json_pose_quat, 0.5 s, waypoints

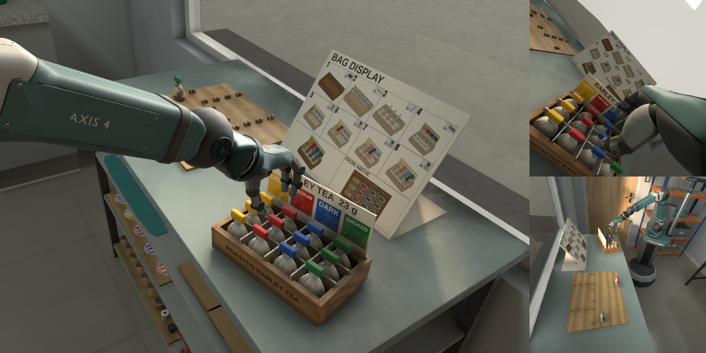R 434 -402 185, 11 -18 -98, 69 -70 21, 49, tips 15 15 125, 21 79 125, 4 79 126. Base. Camera -158 -341 642, 82 -6 -57, -4 -100 5
{"arm": {"position": [0.434, -0.402, 0.185], "rotation": [0.106, 0.921, 0.374, 0.018], "gripper": 0.049, "thumb": [0.015, 0.015, 0.125], "index": [0.021, 0.079, 0.125], "middle": [0.004, 0.079, 0.126]}, "base": [0.000, 0.000, 0.000]}

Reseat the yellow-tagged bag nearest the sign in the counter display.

{"arm": {"position": [0.406, -0.373, 0.234], "rotation": [0.107, 0.921, 0.374, 0.017], "gripper": 0.070, "thumb": [0.015, 0.004, 0.125], "index": [0.021, 0.090, 0.125], "middle": [0.004, 0.090, 0.126]}}
